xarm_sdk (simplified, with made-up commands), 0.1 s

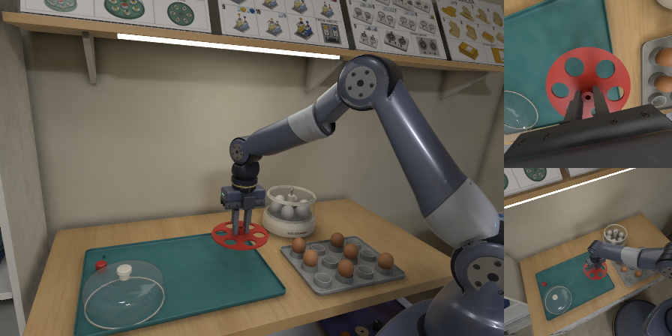R 580 136 122, 1 1 -100, -24 -97 -1, 21. Base. Camera -52 612 540, 75 -59 -29, -60 -79 7
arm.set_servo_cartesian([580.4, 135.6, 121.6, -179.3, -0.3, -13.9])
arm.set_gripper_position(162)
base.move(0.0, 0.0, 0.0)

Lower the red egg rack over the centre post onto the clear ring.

arm.set_servo_cartesian([601.0, 79.6, 139.3, -179.8, -0.2, -12.0])
arm.set_gripper_position(0)
base.move(-0.1, -0.1, 0.0)
